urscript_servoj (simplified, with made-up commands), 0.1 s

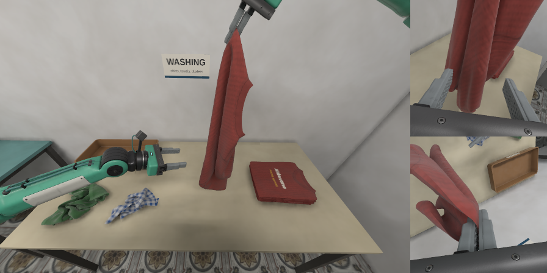R joints 129 28 -87 75 127 -90 -117, 588 -65 1588, 17 44 -88, 6 89 45, 3. L joints 55 63 -64 131 77 -25 -3, 509 100 1217, 40 -85 -34, -90 -43 -1, 70. Torso joints 806. Base. Head 0 38. Camera 142 1 1609, 79 0 -62, 0 -100 0
right: servoj([2.2478, 0.4829, -1.5187, 1.3163, 2.2085, -1.5671, -2.0365])
right: rq_move(249)
left: servoj([0.9594, 1.0942, -1.1136, 2.2794, 1.3410, -0.4441, -0.0487])
left: rq_move(93)
set_torso([0.806])
set_base([0.000, 0.000, 0.0000])
set_head([0.0013, 0.6629])

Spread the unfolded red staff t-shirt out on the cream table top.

right: servoj([2.2374, 0.4598, -1.5173, 1.2773, 2.1975, -1.5704, -2.0527])
right: rq_move(254)
left: servoj([0.8802, 1.0461, -1.0304, 2.3675, 0.9249, -0.5666, 0.3637])
set_base([0.000, 0.000, 0.0003])
set_head([0.0013, 0.6609])
